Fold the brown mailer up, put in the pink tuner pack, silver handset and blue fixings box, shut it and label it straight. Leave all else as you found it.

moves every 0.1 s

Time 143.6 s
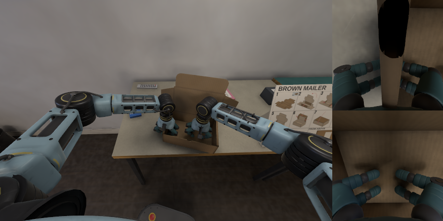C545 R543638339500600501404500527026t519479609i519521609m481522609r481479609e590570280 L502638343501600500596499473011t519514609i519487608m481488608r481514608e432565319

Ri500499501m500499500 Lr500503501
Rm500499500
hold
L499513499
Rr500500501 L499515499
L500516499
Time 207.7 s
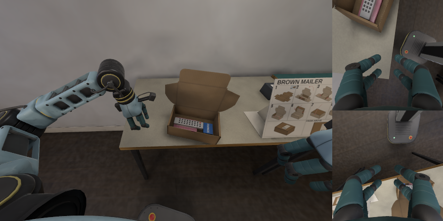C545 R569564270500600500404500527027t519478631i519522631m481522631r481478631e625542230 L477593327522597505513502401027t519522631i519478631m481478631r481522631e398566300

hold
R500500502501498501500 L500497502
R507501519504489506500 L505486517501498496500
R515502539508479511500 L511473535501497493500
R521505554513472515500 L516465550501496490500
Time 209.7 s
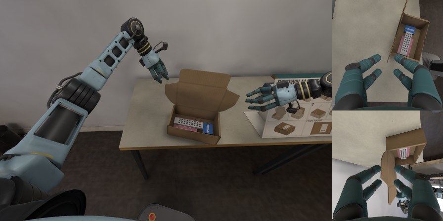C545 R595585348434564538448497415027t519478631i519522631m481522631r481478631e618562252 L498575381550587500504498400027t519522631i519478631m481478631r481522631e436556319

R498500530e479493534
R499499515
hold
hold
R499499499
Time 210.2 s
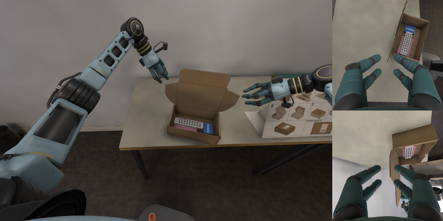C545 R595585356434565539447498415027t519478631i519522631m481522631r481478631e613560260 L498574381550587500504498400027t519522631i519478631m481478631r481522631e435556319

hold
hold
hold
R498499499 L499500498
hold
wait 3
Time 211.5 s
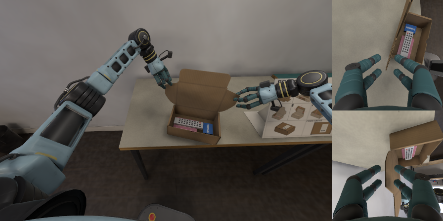C545 R587592357435565539446496416027t519478631i519522631m481522631r481478631e613563259 L503584380549587498502496400027t519522631i519478631m481478631r481522631e438559319

R478517503 L511523494
R484511501 L508516495
hold
R498501499
hold
hold
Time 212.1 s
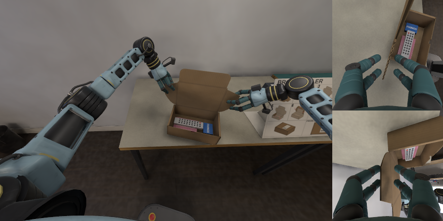C545 R582596358435565539446496416027t519478631i519522631m481522631r481478631e612566260 L506589379549587498502496400027t519522631i519478631m481478631r481522631e439562319

R499499499
Rt500505500i500495500m500495500r500505500 Lt500495500i500505500m500505500r500495500
hold
Rt500505500i500495500m500495500r500505500 Lt500495500i500505500m500505500r500495500
Rt500505500i500495500m500495500r500505500 Lt500495500i500505500m500505500r500495500
Rt500505500i500495500m500495500r500505500 Lt500495500i500505500m500505500r500495500
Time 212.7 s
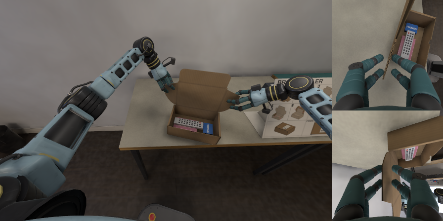C545 R582596358435565539446496416016t519484631i519516631m481517631r481484631e612566260 L506589379549587498502496400016t519516631i519484631m481484631r481516631e439562319

Rt500505500i500495500m500495500r500505500 Lt500495500i500505500m500505500r500495500
Rt500499500i500495500m500495500r500505500 Li500505500m500505500r500495500
Ri500495500m500495500r500505500 Lt500500499i500505500m500500499r500495500
Ri500495500m500495500r500505500 Li500505500m500500499r500495500
Ri500495500m500495500r500505500 Li500505500r500495500
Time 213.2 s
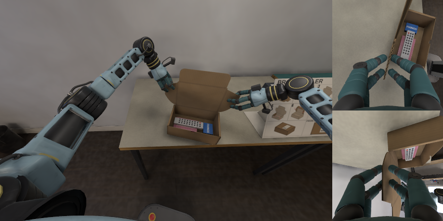C545 R582596358435565539446496416008t519484631i519509631m481510631r481491631e612566260 L506589379549587498502496400006t519513631i519492631m481486631r481508631e439562319

Rt500502499i500499499m500499499r500501499 Li500505500r500495500
Rt500508497i500491495m500490495r500509495 Lt500495498i500508496m500509497r500493496
Rt500513495i500484491m500482490r500518490 Lt500488495i500515491m500518492r500485491
Rt500515493i500480488m500476486r500522487 Lt500484493i500520487m500524488r500480487
R497499494500507499500t500513494i500483490m500476486 L499498494501494500500t500486494
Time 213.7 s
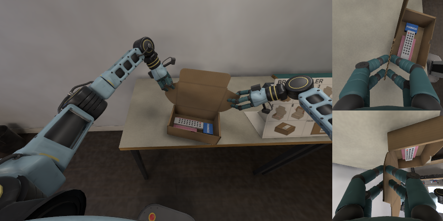C545 R582596358434565539446496416000t519489630i519503628m481508630r481494630e612566260 L506589379549587498502496400000t519511630i519497629m481489630r481503629e439562318

R492499485501519498500e522498467 L500498484502482500500m500521489r500482489
R487499479501530498500m500477487e529494453 L501498477502470500500
R484499477501537498500 L503498475501463500500
R481499481501539499500 L506498478500460500500
R480499487500540500500 L509499483500459500500
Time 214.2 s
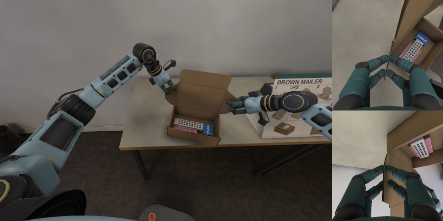C545 R578596352461567564414499449000t519489630i519502628m481506630r481493630e621563244 L507589373543588521546499411000t518510629i519496630m481490630r481503629e428568316

R478499492500540500500 L511500486500459500500e504505500
R477499495500540500500m500480488r500521488 L513500487500459500500e513505502
R477500497502540499500 L514500487501460499500
R478501497505539499500 L514501486504460498500
R479504495510537498500m500482490 L513503482509462496500
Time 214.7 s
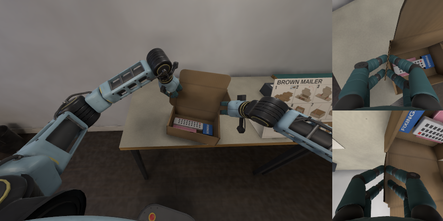C545 R571596349503565576400500504000t519489629i519503628m481505629r481492630e620563248 L511590368524587544588500453000t519508629i519494630m481490630r481503629e431569316

R480508491517533498500 L511506477515465493500
R482514487525526496500 L507512472523472491500e498516495
R484520483532519495500 L502519468530480488500e485510494
R487523482534511494500 L499522468532489489500t500491495e479507493
R491522484530506494500 L500522471529496490500e482481501
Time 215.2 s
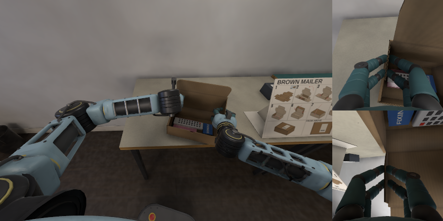C545 R566601344532531589406496535000t519489629i519503628m481505630r481492630e613576254 L511595358514562578599496485000t519507629i519494630m481490630r481503629e429573315

R494521488525502494500 L502520476524500492500e497445511
R496519491522501494500 L502520480521501493500e517413517
R496515493517500495500 L496515489515500496500t500493497r500481489e527413513
Rt500511496i500482489m500484491r500524487 L494509496509500499500i500524486r500480488e522441506
R498504498 Lt500494498
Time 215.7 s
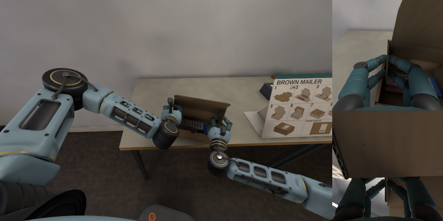C545 R564607340534506594407492535000t519490629i519503629m481504630r481491631e609585252 L511601352519539590598491484000t519506628i519493630m481491629r481504629e433548319

Li500526484
Rr500525486 Lt500493497
Li500524486
Li500522487m500518490r500481489
Lt500496499i500511495m500509496r500491496
L499499501t500501500i500499500m500499500r500501500
Lt500502500i500498500m500498500r500502500
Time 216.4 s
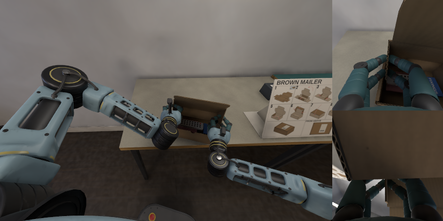C545 R564607340534505594406492535000t519490630i519503629m481505630r481491631e609585252 L510602352519539590598491484000t519508629i519492631m481489630r481505630e434546319

L498499502t500504500i500496500m500496500r500504500
L497499501t500513501i500486499m500489500r500516500
Lt500524502i500472499m500474500r500527501
L495496491500501501500i500477500m500473499
L490490476501503503500i500487500m500486500
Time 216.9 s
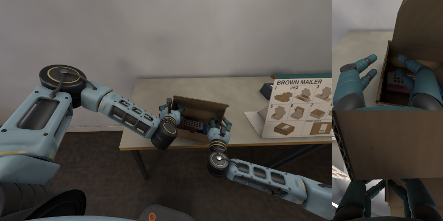C545 R564607340534505594406493534000t519490630i519503629m481505630r481492630e609585252 L509601351519540590598492483047t519531631i519468631m481464630r481529631e433546319

L480485471498504504500m500498500r500507500
L468485476493504505500t500502500
Ri500481488 L455488491486503506500
L445491503481501507500
L451486509478494501500
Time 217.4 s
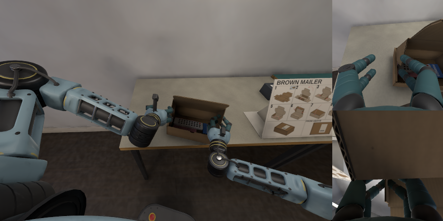C545 R564607340534505594406493534000t519490630i519503629m481505630r481492630e609585252 L494596345519554582598498479051t519534631i519466631m481465631r481534631e416540313

L468475510478483492500e468483477
L486466510479473486500
L496461510480468483500
L499459510480466483500
Rr500525485 L498459510480466482500
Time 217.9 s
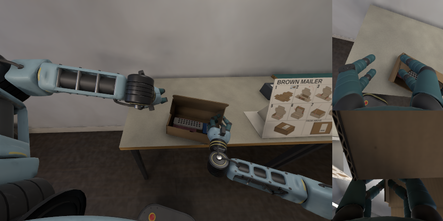C545 R564607340534505594406493534000t519489630i519503629m481506630r481492630e609585252 L487582350503575566595477522051t519534631i519466631m481465631r481534631e409533307

L498460510480466482500
Rr500524486 L501462510481466482500
L515466510481467482500
L536472510481467482500e546484515
L554478510480467482500
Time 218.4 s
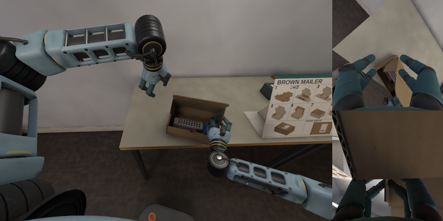C545 R564607340534505594406493535000t519490630i519503629m481506630r481492630e610585252 L494568353498591541564470570051t519534631i519466631m481465631r481534631e419527310

L564480510481467482500
L566484506483470484500
L566489501487476487500
L565497494491484491500
L565505488
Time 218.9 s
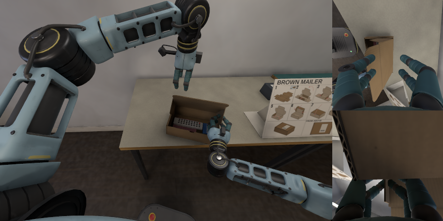C545 R564607340534505594406493535000t519489630i519503629m481506630r481493630e609585252 L521563354505598520528480594051t519534631i519466631m481465631r481534631e447525314

L566509484
L566512481
L560513481
L551516481
Rt500510495i500481487r500525485 L535521481498500500500
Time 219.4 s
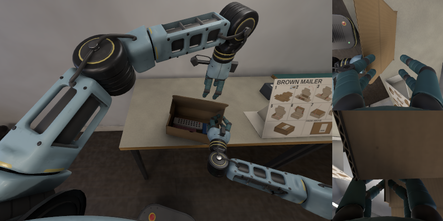C545 R564607340534505594406493535000t519489630i519503628m481506630r481493630e609585252 L547569346505598519527481594051t519534631i519466631m481465631r481534631e471527310

L518525479492500502500
L504530480487500503500
Ri500481488r500523486 L497535482485500504500
L496535486i500498501m500499501
L497533490501500500500m500498501
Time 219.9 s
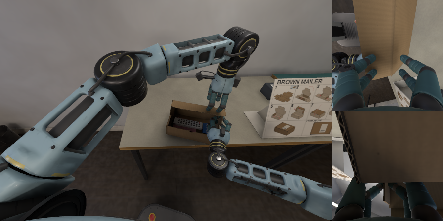C545 R564608340534505594406493535000t519489630i519503628m481506630r481493630e609585252 L549581338500600503527497596049t519534631i519468631m481468630r481534631e478534308

L497528493514500496500i500497501m500497501
Rt500511495m500483491 L497523495525500493500i500496501
L497516497524501493500m500496501
L498509498516501495500i500496501
Lm500497501
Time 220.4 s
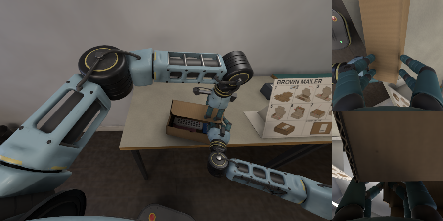C545 R564607340534505594406493535000t519489630i519503628m481506630r481493630e609585252 L549588337508596528526471592051t519534631i519466631m481465631r481534631e469533313

Lm500499500
L498501500i500497500m500501499
hold
hold
Rt500508497i500486492m500488494r500517491 Lm500501500
R500499499t500502499i500496498m500496499r500505498 Li500499500
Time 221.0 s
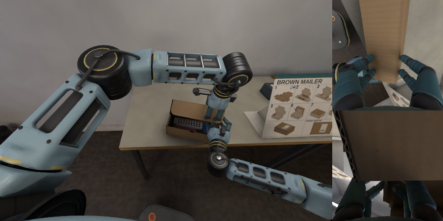C545 R564607340534505594406493535000t519489630i519503628m481506630r481493630e609585252 L549588337508596529526470592053t519534631i519464631m481466631r481534631e468533313

R501499499t500499500i500501500m500501500r500499500
Rt500497500i500503500m500503500r500497500
R501500499t500495500i500507500m500506500r500494500 Li500501500
R500500496t500481500i500525501m500522500r500479500
R495499482500499499500t500485501i500524502m500523500
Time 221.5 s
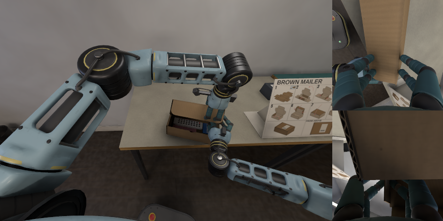C545 R565607340535505594406493535015t519480630i519512629m481515631r481484631e610585251 L549588337508596528526470592053t519534631i519464631m481466631r481534631e468533313

R490498466m500516500
R490497455500498498500i500508501m500506500r500494500e509501485 Li500502500
R497496453e513497481 Le501498499
R519495461500499498500
R539495472499499500500 Li500503500
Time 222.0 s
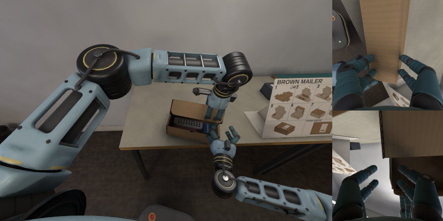C545 R564606324532505594406495533043t519471631i519530631m481530631r481471631e614584244 L549588337508596528526470592053t519534631i519464631m481466631r481534631e468532313

R549496493492498504500 Lm500500501
R545497514485497509500
R536497536476495515500 Li500503500
R528498550470493519500
R524497557466492522500e506465512
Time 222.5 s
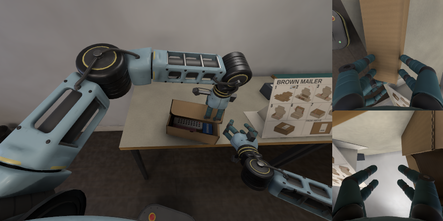C545 R580606328527526593405491530043t519471631i519530631m481530631r481471631e623569232 L549588338508595529526470592052t519534631i519466631m481466631r481534631e468532313

R522497560465491522500
R516500562465492520500
R510506564465491516500
R505512564465491513500
R501516562466491511500
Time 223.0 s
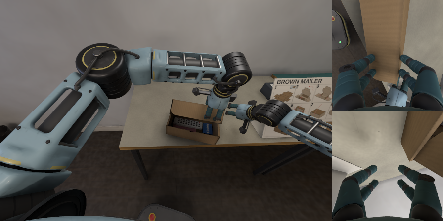C545 R589610356501576565406478527043t519471631i519530631m481530631r481471631e619559251 L549588337508595529526470592051t519534631i519466631m481466632r481534631e468532313

R485520551472493509500 Lm500500499
R467524537479494506500
R458522515488496503500
R461517496
R474510488
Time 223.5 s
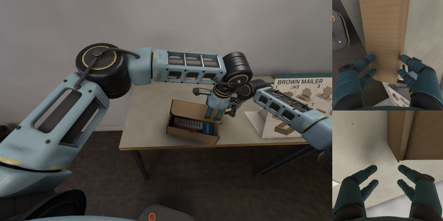C545 R581618369489591541406477527043t519471631i519530631m481530631r481471631e602561272 L549588337508596529526470592052t519534631i519466631m481466631r481534631e468532312

hold
R495501496
hold
hold
hold
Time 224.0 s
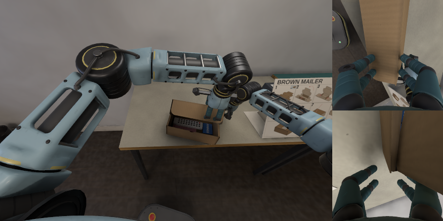C545 R576620367489591540406477526043t519471631i519529631m481530631r481471631e602561271 L549588337508595529526470592051t519534631i519466631m481466631r481534631e468532312

Ri500501500 L497510502502501499500
L494520503504501499500
L494529502505501499500
R499500500i500501500 L494531500505500499500
L496533496506500498500
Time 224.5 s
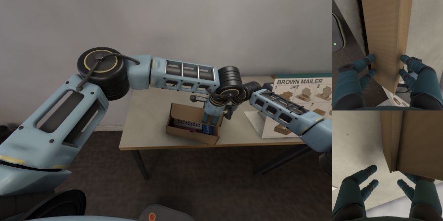C545 R576620367489591540406477526043t519471631i519530631m481530631r481471631e602561272 L547597338509594533526465590052t519534631i519466631m481465631r481535631e467534314

L496533494508500497500
L496533491510501497500m500501500
L495530490509501497500t500499501m500501501
L495521490499500500500
L496511492488500503500t500498500m500503500r500497500
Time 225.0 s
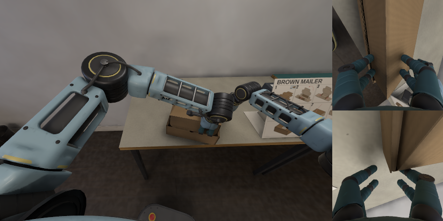C545 R576620367489591540406477526043t519471631i519530631m481530631r481471631e602562272 L546608334512590541525457587055t518536631i519464631m481464631r481536631e466537315

L497505494478500506500t500493499i500511499m500510499r500490499
L497504495474500507500i500509499
L497506494473500507500t500493499i500508499m500508499r500490499
L497509494474500507500i500505499
L498513495481500505500t500493499i500507499m500507499r500490499
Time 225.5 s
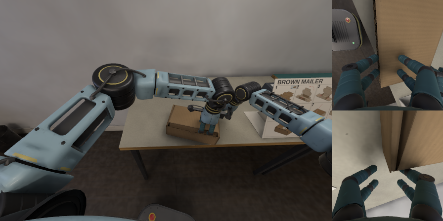C545 R576620367489591540406477526043t519471631i519530631m481530631r481471631e602561271 L545611332502600508528492596038t518529630i519474630m481474630r481529630e469543315

R499499499500501500500 L498515496488500503500t500498500i500503499m500502499r500494499
R499499499 L498512497t500501500i500499500m500498500r500498500
Lt500508501i500489501m500489501r500509501
L499502499t500509501
Lt500509501r500510501
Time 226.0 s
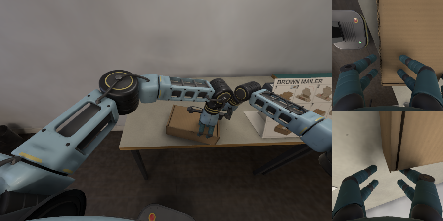C545 R576620367490591540406477527043t519471631i519530631m481530631r481471631e602561271 L545614331500600501528499596049t518533631i519468631m481468631r481532631e471547314

Lr500507501
Li500499500
hold
hold
R502484499e501491501 L494480501t500507500i500494500m500495500r500510500
R505469500e503484499 L488462504500499500500r500511500
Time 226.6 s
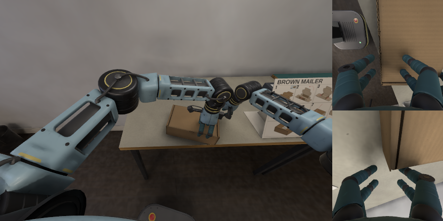C545 R576618367490591540406477527043t519471631i519530631m481530631r481471631e602561271 L545611331500600501528499596060t518541631i519464631m481464631r481539631e471547314

R507456500 L476454513501495501500t500503500r500505500
R508453498 L466463523503489502500t500498500i500498500r500499500
R515453487 L458473531505485503500t500497500r500497500
R524454474 L455480535506483503500m500499500r500497500
R533456463 L455485536506482503500
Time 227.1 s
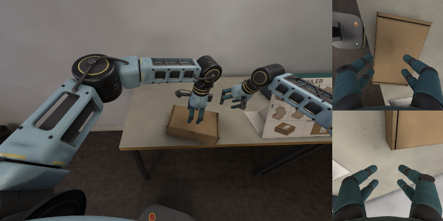C545 R582601364490591540406477527043t519471631i519530631m481530631r481471631e608553267 L532599341497600505513495599063t518540631i519461631m481461631r481541631e460538316

R537456457 L455489535507482502500
R539459455 L454494536507482502500
R540462454e526486457 L452497537507482502500
R541466453e523489457 L452502537507481501500
R542469452 L455505535507482501500
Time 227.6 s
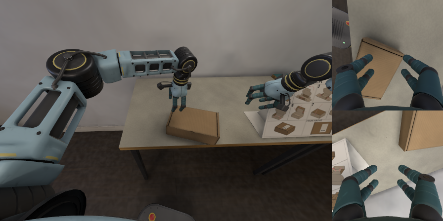C545 R600582344490591541406477527044t519471631i519530631m481530631r481471631e620547249 L511596359492599514484485598063t518540631i519461631m481461631r481540631e447536318

R543474450 L468505524506488501500
R542478451
R530486464
R516493480
hold
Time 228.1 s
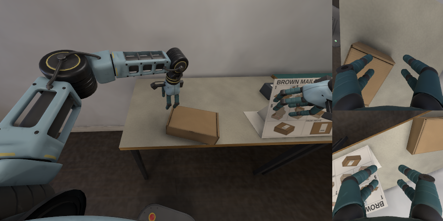C545 R612576329490591541406477527044t519471631i519530631m481530631r481471631e625547233 L505597364490598518477481595063t518540631i519461631m481461631r481540631e443537319

hold
hold
hold
B501499499
B505496497
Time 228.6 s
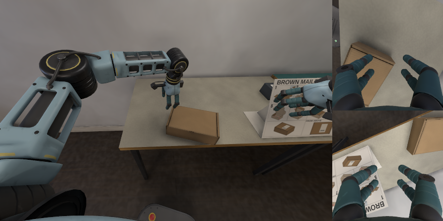C545 R613576329490591540406477527043t519471631i519530631m481530631r481471631e625547233 L505597364490598518477481595063t518540631i519461631m481461631r481540631e443536318

B511493494
B518488490
B525484486
B530480483
B535477480
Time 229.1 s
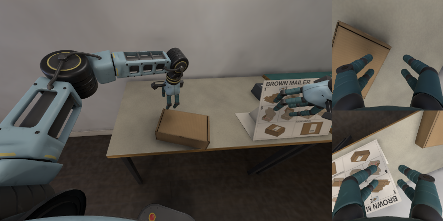C545 R613576329490591540406477527043t519471631i519530631m481530631r481471631e624547233 L505598364490598517477481595063t518540631i519461631m481461631r481540631e441537317

B540473478
B545469475
B548466473
B552464470
B555462468
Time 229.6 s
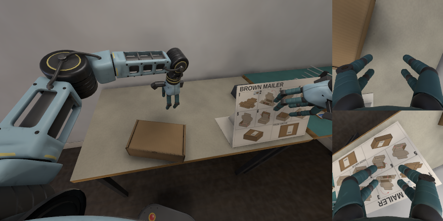C545 R613576329490591540406477527043t519471631i519530631m481530631r481471631e623547233 L505598364490598517477481595063t518540631i519461631m481461631r481540631e439537315

B557460467
B559459467
B560458466
B561458465
B561458465
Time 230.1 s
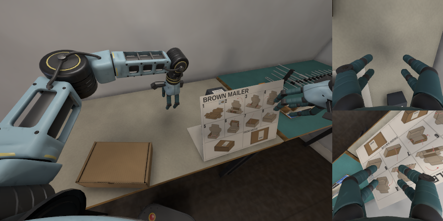C545 R613576329490591540406477527043t519471631i519530631m481530631r481471631e622547232 L505598364490598517477481595063t518540631i519461631m481461631r481540631e439536315

B560458465
B559459466
B557460468
B554462469
B551465471
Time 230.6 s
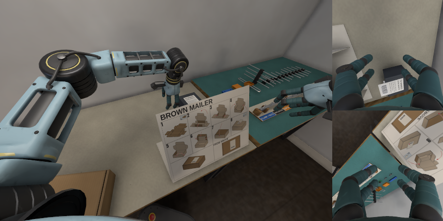C545 R613576328489591540406477527043t519471631i519530631m481530631r481471631e622547232 L505598363490598517477481595063t518540631i519461631m481461631r481540631e439536315

B547468473
B543471475
B538473478
B534477481
B528481484
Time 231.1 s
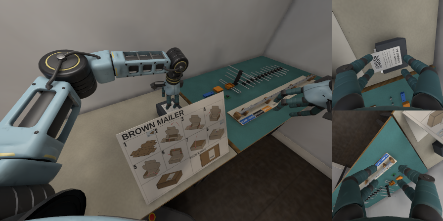C545 R612576328489591540407477527043t519471631i519530631m481530631r481471631e623547232 L505598363490598517477481595063t518540631i519461631m481461631r481540631e440536316

B522485487
B516489491
B510494495
B504498498
hold
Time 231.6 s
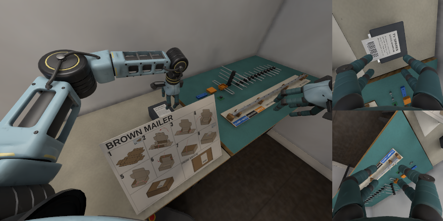C545 R612576328489591540407477527043t519471631i519530631m481530631r481471631e625547232 L505598363490598517477481595063t518540631i519461631m481461631r481540631e442536318

hold
hold
hold
hold
hold
